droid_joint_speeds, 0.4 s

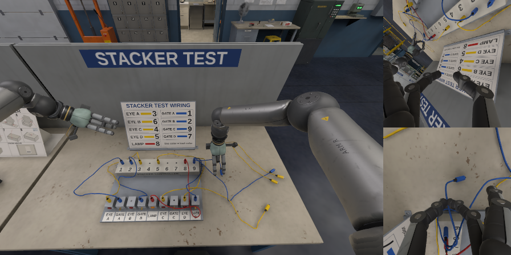R joints 90 14 -126 73 -58 9 -33, 587 -130 96, 0 -4 -100, -100 -9 1, 0, tips 0 -8 146, 23 82 143, 0 6 147, -23 87 141. L joints 79 64 -78 69 -69 40 -22, 615 365 314, 22 -72 -65, 61 62 -49, 23, tips 0 21 145, 23 -102 129, 0 -19 147, -23 -99 133. Torso joints 920. Base. Head 0 45. Camera 138 2 789, 70 0 -71, 0 -100 0

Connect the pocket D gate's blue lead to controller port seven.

[0.06, -0.07, -0.03, -0.21, -0.14, 0.03, -0.43, 1.00, 0.000, 0.000, 0.000, 0.000, -0.007, 0.003, 0.000, 0.000, 0.000, 0.000, 0.000, 0.000, 0.00, 0.00, 0.00, 0.00, 0.00, 0.00, 0.00, 0.82, 0.000, 0.000, 0.000, 0.000, 0.000, 0.000, 0.000, 0.000, 0.000, 0.000, 0.000, 0.000, 0.002, 0.000, 0.000, 0.000, 0.00, 0.00]
